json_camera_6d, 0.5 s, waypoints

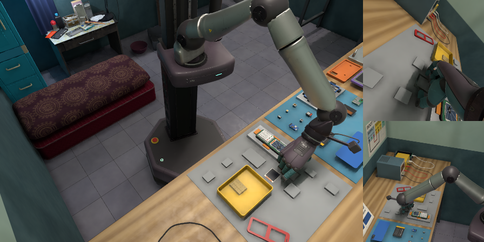R 362 176 830, 2 66 75, -78 48 -40, 29, tips 16 17 107, 16 77 107, 7 43 74, -10 40 66, -21 39 60. Base. Camera 1550, -2 -65 -76
{"arm": {"position": [0.362, 0.176, 0.830], "rotation": [0.625, 0.577, -0.525, -0.780, 0.482, -0.398], "gripper": 0.029, "thumb": [0.016, 0.017, 0.107], "index": [0.016, 0.077, 0.107], "middle": [0.007, 0.043, 0.074], "ring": [-0.010, 0.040, 0.066], "little": [-0.021, 0.039, 0.060]}, "base": [0.000, 0.000, 0.000]}

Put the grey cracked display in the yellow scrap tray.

{"arm": {"position": [0.351, 0.113, 0.816], "rotation": [0.613, 0.453, -0.648, -0.781, 0.473, -0.407], "gripper": 0.029, "thumb": [0.016, 0.016, 0.107], "index": [0.016, 0.077, 0.107], "middle": [0.007, 0.043, 0.074], "ring": [-0.010, 0.040, 0.066], "little": [-0.021, 0.039, 0.060]}, "base": [0.000, 0.000, 0.000]}
